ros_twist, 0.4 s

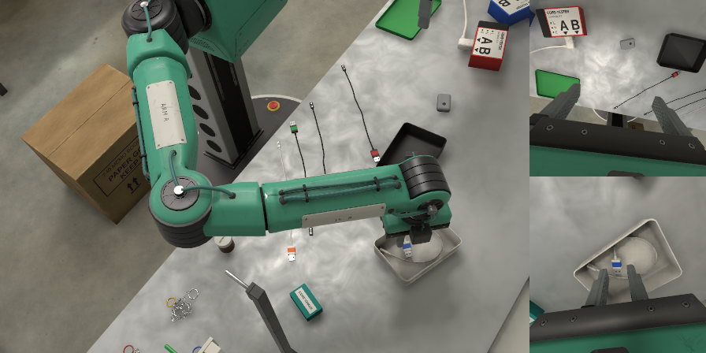R 652 -287 52, 0 0 -100, 74 67 0, 28. L 500 98 260, 0 0 -100, 0 -100 0, 110. Camera 756 -697 973, -39 36 -85, 82 56 -15

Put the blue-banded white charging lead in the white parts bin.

right_twist: {linear: {x: -0.027, y: -0.001, z: 0.180}, angular: {x: 0.00, y: 0.00, z: 0.00}}
right_gripper: {position: 0.028}
left_twist: {linear: {x: 0.000, y: 0.000, z: 0.000}, angular: {x: 0.00, y: 0.00, z: 0.00}}
left_gripper: {position: 0.110}
